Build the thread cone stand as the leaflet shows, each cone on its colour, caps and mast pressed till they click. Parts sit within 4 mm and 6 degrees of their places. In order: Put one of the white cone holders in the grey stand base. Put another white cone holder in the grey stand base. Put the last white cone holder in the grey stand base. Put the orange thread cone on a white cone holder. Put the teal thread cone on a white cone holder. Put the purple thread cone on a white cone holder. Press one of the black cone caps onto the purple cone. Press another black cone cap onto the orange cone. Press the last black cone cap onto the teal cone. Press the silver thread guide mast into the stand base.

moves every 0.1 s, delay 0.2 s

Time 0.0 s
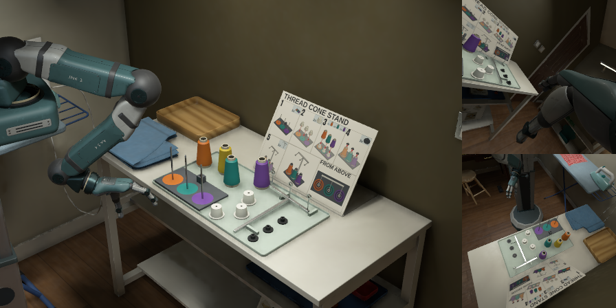C531 R427772645548588499587453489096t515488623i523606624m506606625e439676640

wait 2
Ri501500500
Ri502500500m501500500
Rm502500500
Rm502500500
hold
Ri501500500
hold
Rt500501500i500499500m500499500
R505494504501499501500t500511501i500485501m500488500
R513484510504498502500t500512501i500485501
R520474516506497504500t500515501i500487500m500488500
R525468521507496505500t500513500i500489500m500488500
R528465523507496505500t500511500i500495500m500488500
R529463524507497506500t500505500i500495500m500495500
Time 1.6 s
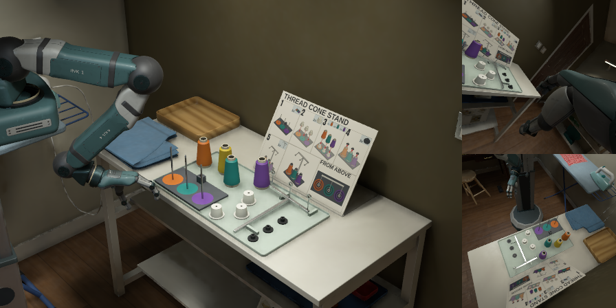C531 R432767649545589505589456489077t515500624i524590625m506594625e441665644

R529463524508498506500t500504500i500497500m500495500
R529463524507498506500t500509500i500495500
R529463524507499506500t499500500i500499500m500499500
R529463524507499506500t500510499i500494500m500494499
R529463524506500507500t500497500i500501500m501500500
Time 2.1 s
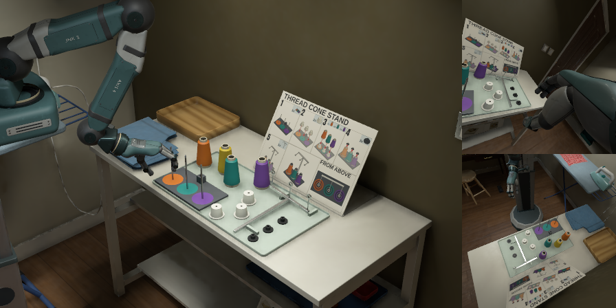C531 R447748662535592519594467489055t515512624i524582625m506583625e436628655

R529463524506500507500
R529464524506501507500m500502500
R529464524506501507500
R529464524505501507500
R529464524505502507500
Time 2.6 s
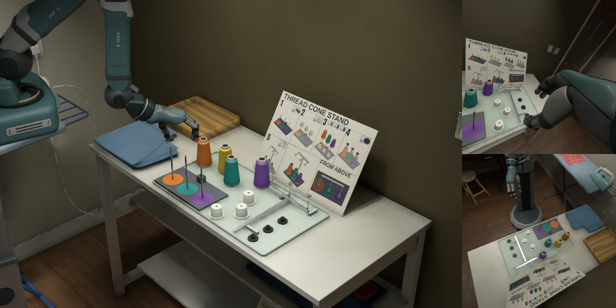C531 R462728675523592530597480485054t515513624i524581625m507582625e417598659

R528464524505502507500
R528465524505503507500
R525469521504503506500
R520475517503502505500
R513483511502501503500
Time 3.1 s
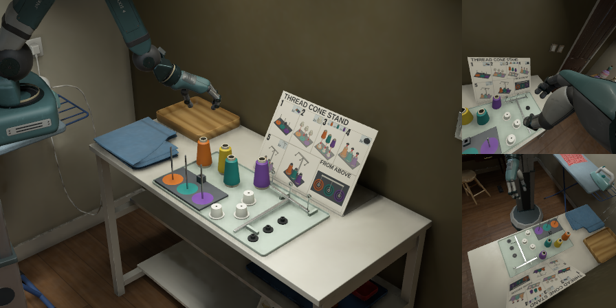C531 R477709688513591538598494481055t515512624i524581625m506581625e402586659

R505493505
hold
R500500500
hold
R500501500
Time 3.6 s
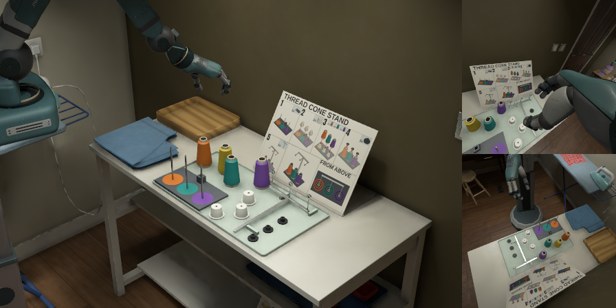C531 R483701693509591541598500479055t515512624i524581625m506581625e399584660

R500504500e500504500
R500507500e500507500
R500510500e500511500
R500513500e500514500
R500517500e500517500
R500520500e500520500
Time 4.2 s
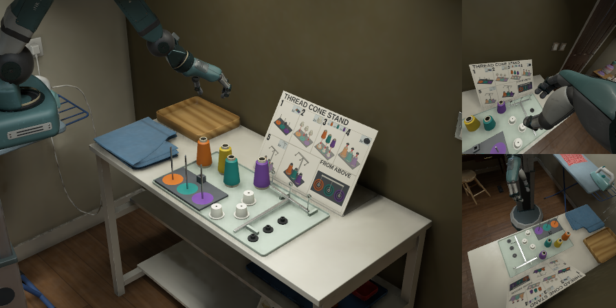C531 R483705693509591541598500479055t515512624i524581625m506581625e399587660

R500523500e501522500
R500526500e503524501
R500526500e503523501
R500524499e502522500
R500521499e500521500
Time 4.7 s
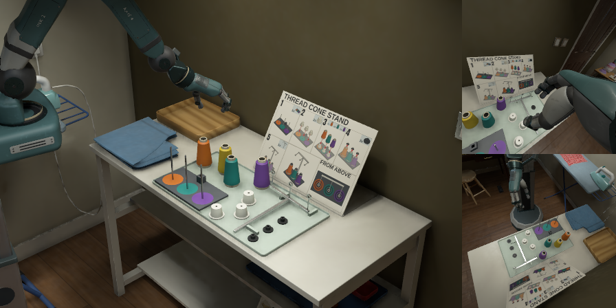C531 R483717693509591541598500479055t515512624i524581625m506581625e400598660

R500520500e499521500
R500520500e499521500
R500521500e500521500
R500520500e499520500
R500521500e500521500
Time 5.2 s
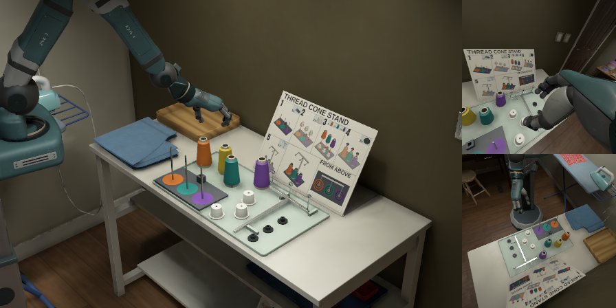C531 R483728693509591541598500479055t515512624i524581625m506581625e400610660

R500520500e499521500
R500521500e500521500
R500521500e500521500
R500521500e500521500
R500522500e500521500
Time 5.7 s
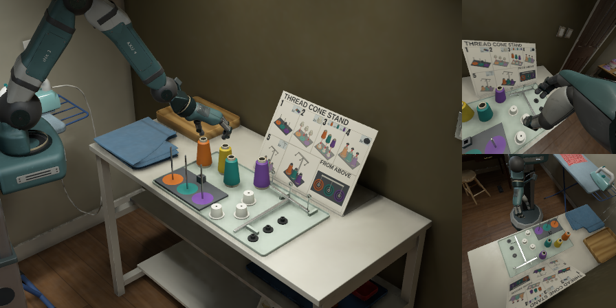C531 R483740693509591541598500479055t515512624i524581625m506581625e400621660

R500521499e500521500
R500520499e500521500
R500520500e499520500
R500520500e499521500
R500521500e500521500
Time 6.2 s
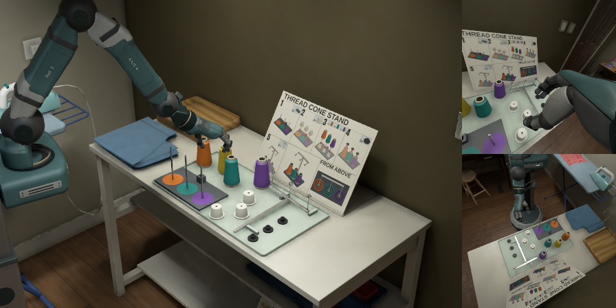C531 R483751693509591541598500479055t515512624i524581625m506581625e401632660

R500521500e500521500
R500522500e501522500
R500521500e500521500
R500520500e499520500
R500520500e500521500
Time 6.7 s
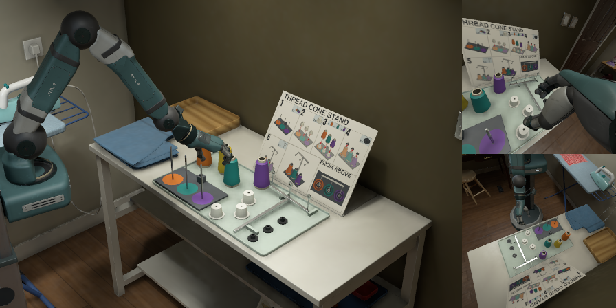C531 R483763693509591541598500479055t515512624i524581625m506581625e401643660

R500522500e500521500
R500522500e500521500
R500521500e500521500
R500520499e499520500
R500521499e500521500
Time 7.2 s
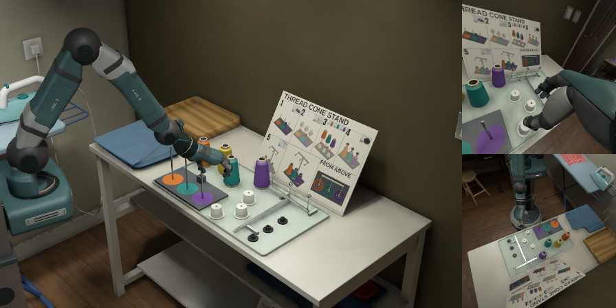C531 R483774693509591541598500479055t515512624i524581625m506581625e401655660

R500520500e499521500
R500521500e499521500
R500521500e500521500
R500522500e501521500
R500521500e500521500
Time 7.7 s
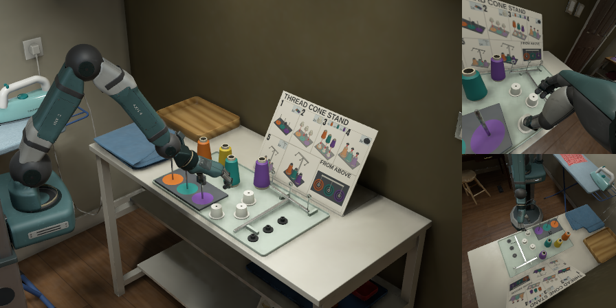C531 R483785693509591541598500479055t515512624i524581625m506581625e400666660

R500519500e498520499
R500516500e496519499
R500514500e496517499
R500511500e498512499
R500507500e500507500
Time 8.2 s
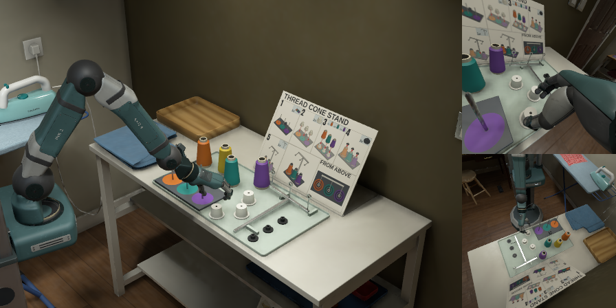C531 R483795693509591541598500479055t515512624i524581625m506581625e400677660

Re501503500
hold
hold
R500513499t500506500i500495500m500495500
R501524498500501500500
R501527499i500495500m500495500
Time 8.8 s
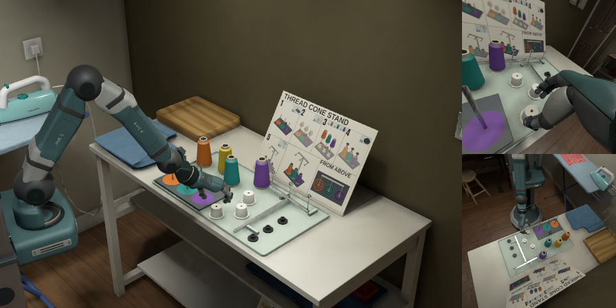C531 R483797693509591541598500479055t515512624i524581625m506581625e399680660

R501522499t500504500i500495500m500495500
R500513499t500504500i500495500m500495500
Rt500504500i500495500m500496500
Rt500504500i500495500m500496500
R500500500t500505500i500495500m500496500
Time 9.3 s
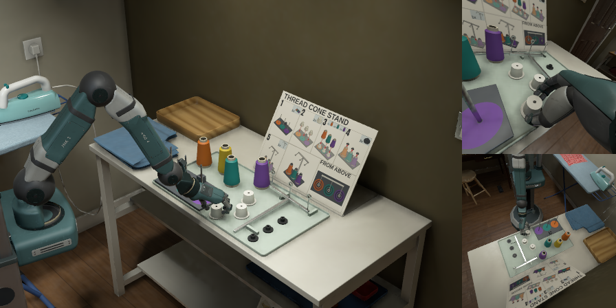C531 R483808693509591541598500478040t515519625i524574625m506574625e407686662

Rt500505500i500495500m500496500
Rt500500499i500499500m500496500
Rm500496500
Rt500506499i500496499m500499500
Rt501517497i499492498m500496498
